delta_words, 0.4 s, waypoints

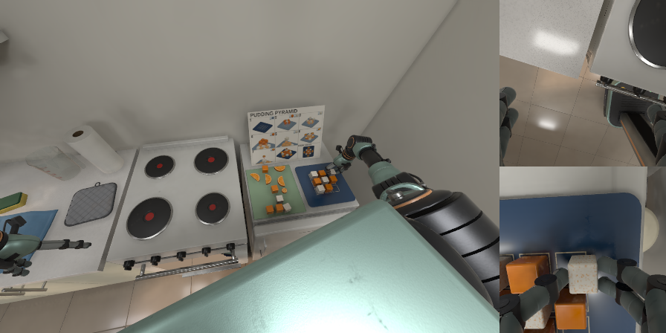R 451 746 514, -5 100 9, 99 4 16, 26, tips 0 -21 146, 12 22 146, -12 22 146. L -567 546 75, 0 100 0, 91 0 41, 126, tips 0 75 145, 12 -74 147, -12 -74 147. Base. Head -24 54. Camera 790, 0 81 59, 100 0 0

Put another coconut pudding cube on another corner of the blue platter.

R right 0 tipaway 0 open 3t500498500i500502500m500501500 L right 0 tipaway 0 B500500500
